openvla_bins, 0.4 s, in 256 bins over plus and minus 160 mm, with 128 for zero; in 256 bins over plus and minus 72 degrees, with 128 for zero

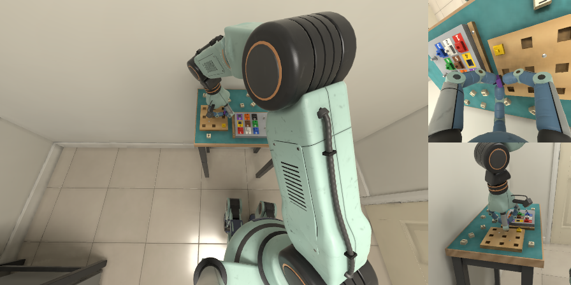R 49 -126 707, 34 46 82, -63 -54 56, 13, tips 0 -15 132, 12 7 133, -13 7 132. Base. Camera 1429, 0 -41 -91

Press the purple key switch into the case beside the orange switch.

128 129 130 128 128 128 0 128 128 128 128 128 128 128 128 128 128 128 128
